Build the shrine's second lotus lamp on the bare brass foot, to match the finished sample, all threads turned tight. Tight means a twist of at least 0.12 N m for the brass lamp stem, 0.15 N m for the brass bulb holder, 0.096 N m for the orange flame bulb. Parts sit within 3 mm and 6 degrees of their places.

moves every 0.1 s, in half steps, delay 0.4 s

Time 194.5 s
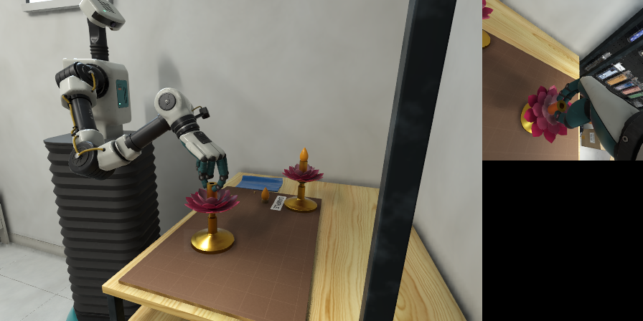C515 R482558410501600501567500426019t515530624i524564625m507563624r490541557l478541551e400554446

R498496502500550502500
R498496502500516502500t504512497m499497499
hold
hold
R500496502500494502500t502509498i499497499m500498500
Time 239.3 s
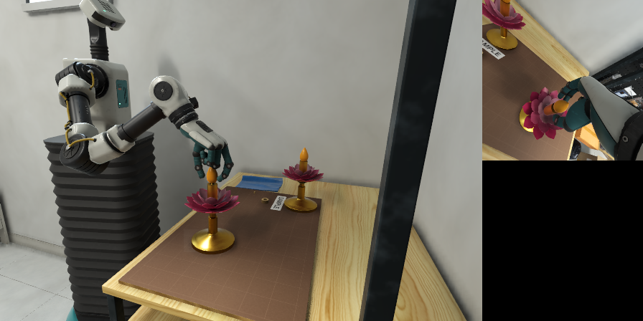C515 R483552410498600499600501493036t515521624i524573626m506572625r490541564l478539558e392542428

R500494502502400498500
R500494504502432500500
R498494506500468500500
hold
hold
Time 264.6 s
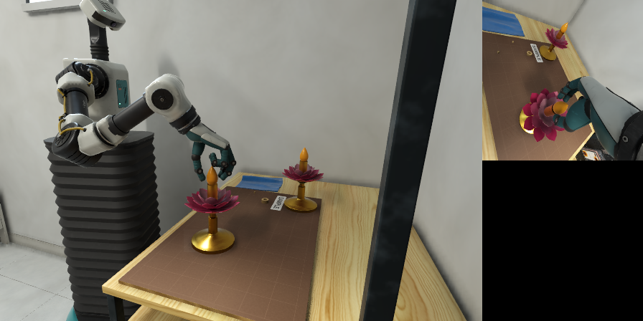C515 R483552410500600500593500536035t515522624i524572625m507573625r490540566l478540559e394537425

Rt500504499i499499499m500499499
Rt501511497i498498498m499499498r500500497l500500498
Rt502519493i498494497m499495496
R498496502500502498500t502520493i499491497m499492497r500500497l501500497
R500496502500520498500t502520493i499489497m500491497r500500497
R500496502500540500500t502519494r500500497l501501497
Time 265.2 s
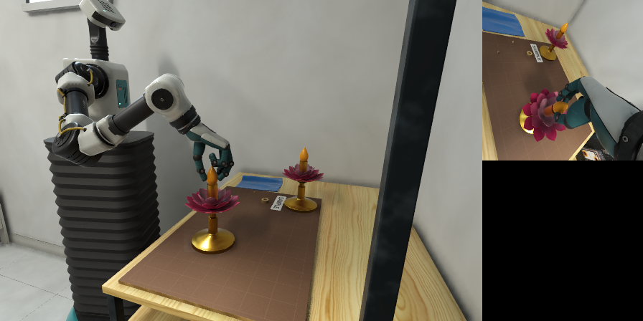C515 R483552410500600500593500536023t515527624i524565625m507566625r490540566l479539559e394537425

R500496502500554500500r500500497
R500498502500560500500t504520494i498491497r500500497l500500498
R500498502498560500500t506520494l500500498
R498500502498558500500t508520494r500501497l500500498
R498500500500540500500
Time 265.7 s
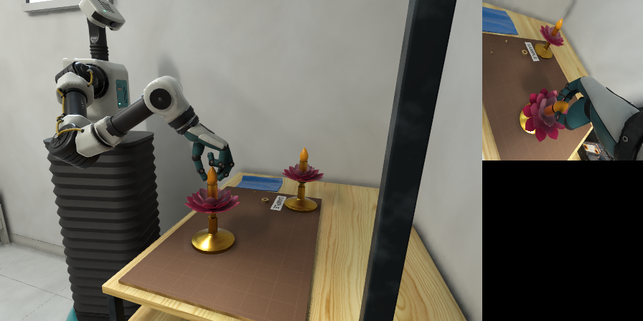C515 R483552410500600500598500520020t512529623i524564625m506565624r490540561l479540555e391539425

hold
Rt511520494m499490497r499501499l500501499
hold
hold
R498500500498496502500t507511497i499495499m500495498
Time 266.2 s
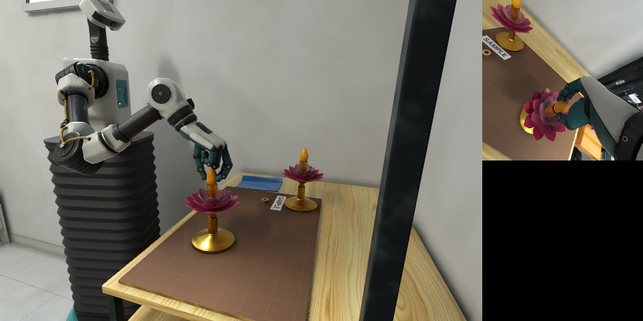C515 R483552410501600500598499479020t510529623i524563624m507566624r491541557l479540552e391544429

R500500500498486502500t500501500i500499500m500499500
R498498500500456502500t499498500i500502500m500502500r501500500l500499500
R498498500500426500500t499496500i500504500m500504500
R498496500500408500500t500494500i500506500m500507500r500500502l500500502
R498494502500410498500t502494500i499507500r500499502l501499504
R498492504502438498500t504496501i499506501m500502501r500499506l500499503
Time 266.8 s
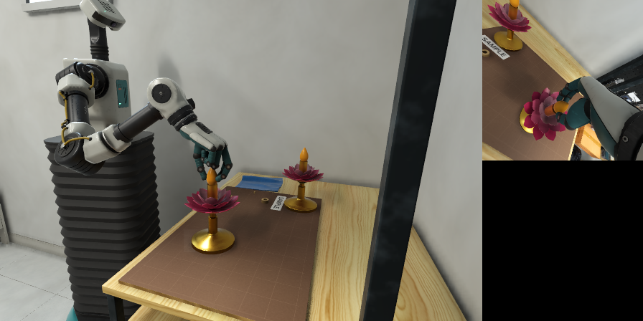C515 R483552410500600500600500490023t511527624i525564625m506566625r490542557l478541552e391543428

Ri499503501r500499504l501499505
R498496504500494500500
R498496504t501500500i500499500r499500502l500500503
Rr500500502l500500502
Rt501500500r500500502
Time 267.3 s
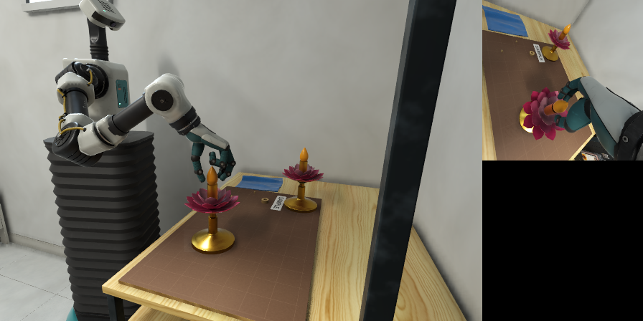C515 R483552410500600500589500545036t513521624i524573625m506573625r491541561l478539555e395535425

Rr500500502
R498496502r500500502
R498498502
R496498500
hold
hold
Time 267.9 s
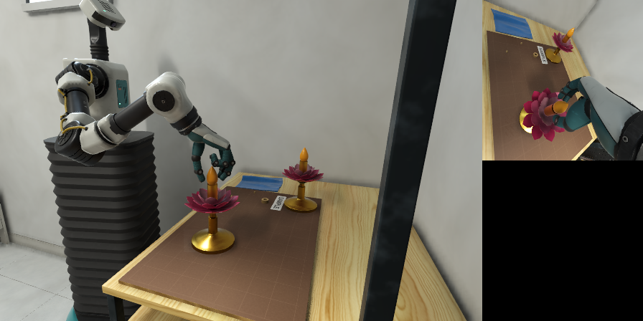C515 R483552410500600500589500546036t515521624i524573626m506572626r490540566l479539559e395535425

hold
Rt500506500i500493500m500493500
Rt500512500i500488500m500488500
Rt500507500i500494500m500495500
Rt501505499i499498499m500498498r500500499
Rt501512496i499495497m499495496r500500497l500500498
Rt502520493i498491496m499490495l501500497
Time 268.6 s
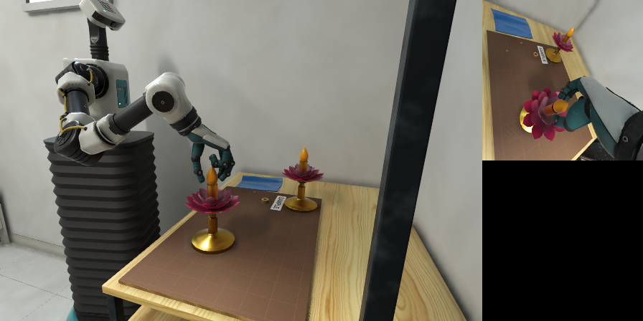C515 R483553410500600500589500546030t515524624i524569626m506569626r490540566l479539559e395535425

R498496502500502500500i499490497r500500497
R498496504500518500500t502519494i498488497m500489497r500500497l501501497
R498496504500538500500r500500497
R498496504500550500500t502519494r500500497l500500498
R498496502500552500500t504520494r500500497l500500498
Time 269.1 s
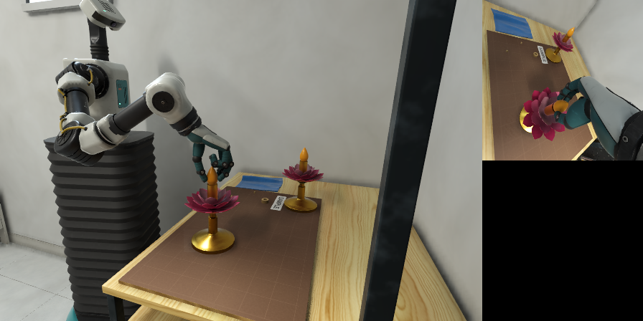C515 R483553410500600500589500545021t515530624i524566625m506566624r490540563l479539557e395535425

R498498502498552500500
R498498500498552500500t509520493i499491497m499488495r500501497l500501498
R498498500500552500500
R498500502500550500500t513520493l500501498
R498498504500534500500
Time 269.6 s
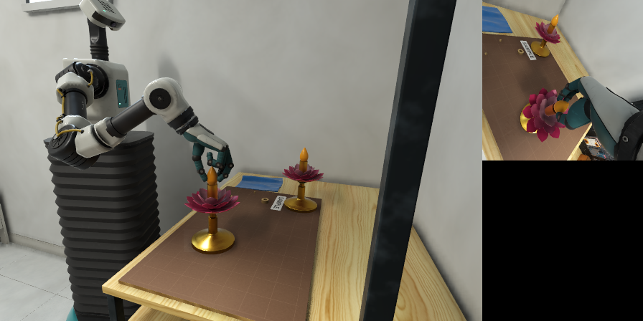C515 R483553410500600500599500510020t508530623i524564625m507566625r490540559l479540553e390540425

Rt514519494i497490497m500492497r499501499l500501499
hold
Rt514519494i496488496r499502499
hold
Rt507510498i498494499m500496499r500501500
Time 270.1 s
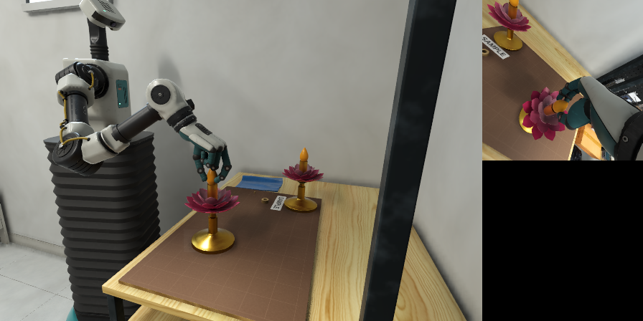C515 R483553409500600500598500478018t509531623i525565625m506563624r490541557l478541551e391544429

R498496506t500501500i501500500m500499500r500499500
R498492506t500498500i501502500m500502500
R498490506t500496500i501504500m500504500r500499500
R500486506500500500500t503489500i500510500m500510500r500499502l500499501
R498482504t505489501i499508500m500511500r500499506l501497503
R498484504t505492501i499505500m500508500l501498505
R498488502m500503500
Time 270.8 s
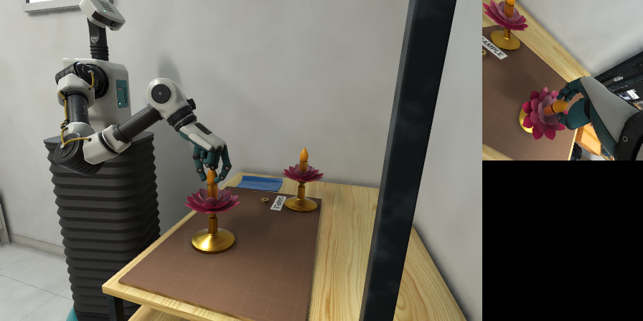C515 R483552410500600500598500478025t509528623i525569625m506567625r490542556l478542551e391544429

Rr500500502l500500502
Rt501500500r500500502l500500502
Rr500500502
R498494502r500500502
R498480502r500500502l500500502
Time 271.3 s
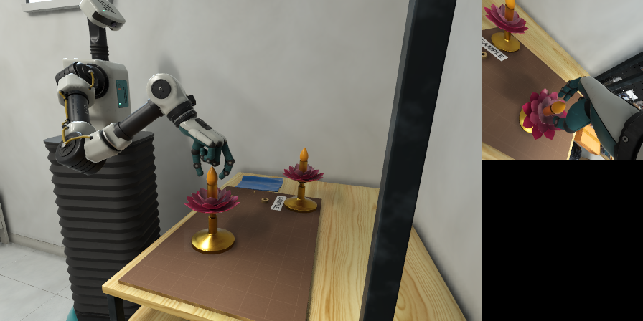C515 R483550410500600500598500478043t514518624i524576625m506576625r490541563l478539557e392543429

R498460502
R498440504496498500500
R494430508492496502500r500499501l501500501
R484430516482492504500
R473438525472488507500
R465448531464486507500
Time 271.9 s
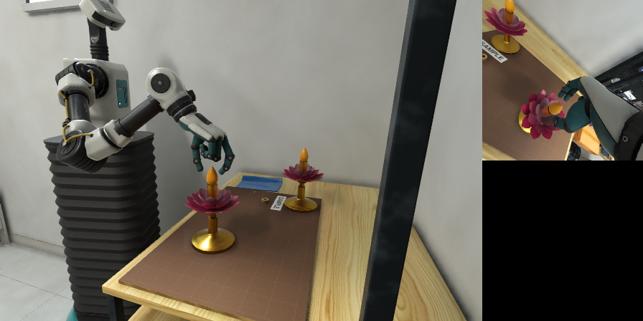C515 R483544410500600500598500478042t514518624i524576625m506576625r490541565l478539559e395541429

R463454533464486505500
R463464531468488505500
R467476527474490505500
R478488518486494502500
R490494510
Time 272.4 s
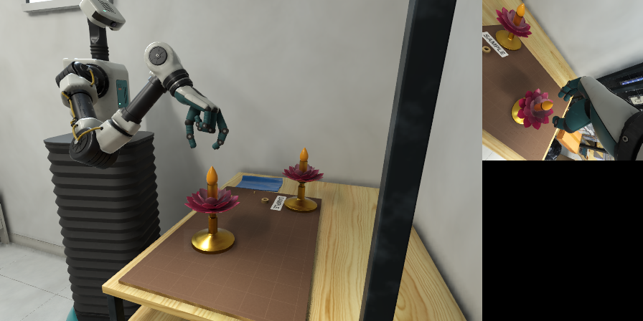C515 R476529415498597475599499489042t514518624i524576625m506576625r490540566l479539559e401541433

hold
hold
hold
hold
hold
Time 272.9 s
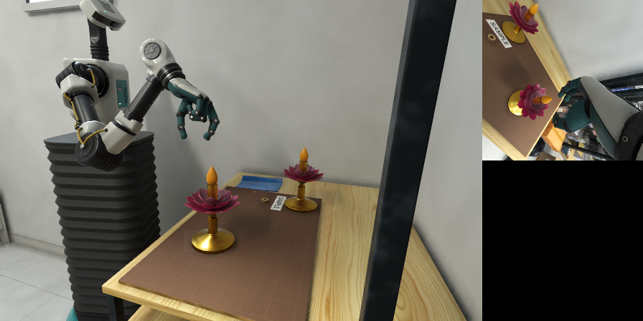C515 R472528417498594466600500492042t514518624i524576625m506576625r490540566l479539559e401544435

hold
R498496502
hold
hold
hold
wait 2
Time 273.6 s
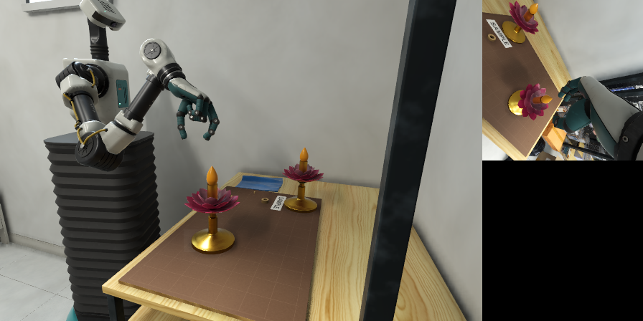C515 R472528417498594466600500492042t514518624i524576625m506576625r490540566l479539559e401543435

hold
hold
hold
hold
hold
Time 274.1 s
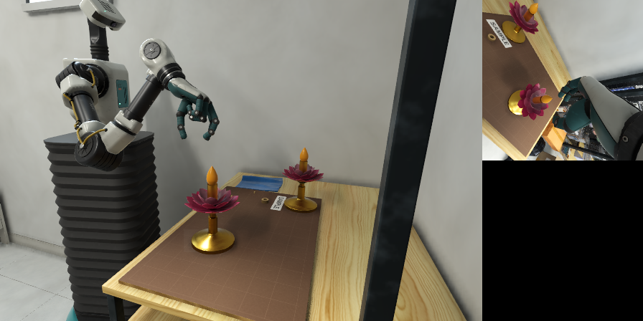C515 R472528417498594466600500492042t514518624i524576625m506576625r490540566l479539559e401543435

hold
